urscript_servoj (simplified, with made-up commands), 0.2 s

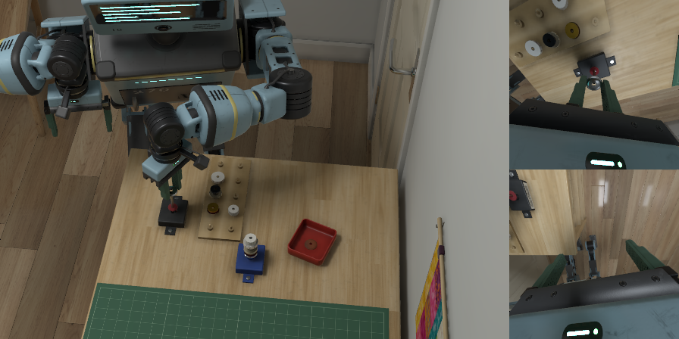R joints 160 49 -83 118 -54 106 -104, 379 -207 176, 0 0 -100, 0 -100 0, 110. L joints 145 6 -87 78 -72 99 -62, 518 -22 98, -1 0 -100, 70 -72 -1, 28. Torso joints 257. Base. Camera 1732 -6 1560, -65 9 -76, 13 99 1
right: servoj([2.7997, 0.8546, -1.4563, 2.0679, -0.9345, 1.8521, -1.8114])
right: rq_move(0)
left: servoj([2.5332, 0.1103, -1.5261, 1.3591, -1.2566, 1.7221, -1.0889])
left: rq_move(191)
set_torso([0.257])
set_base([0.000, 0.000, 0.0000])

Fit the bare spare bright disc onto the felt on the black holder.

left: servoj([2.5457, 0.1172, -1.5626, 1.3789, -1.2434, 1.6835, -0.6597])
left: rq_move(254)
